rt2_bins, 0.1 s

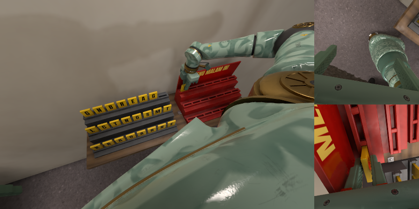R 357 -458 959, 0 1 -100, -94 33 0, 16. L 312 329 1070, 0 0 -100, 0 -100 0, 110. Base. Head -38 56. Camera 94 -44 1455, 44 -34 -83, -61 -79 0

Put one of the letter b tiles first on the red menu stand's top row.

0 128 128 128 128 128 128 202 128 128 128 128 128 128 0 128 128 128 128 128
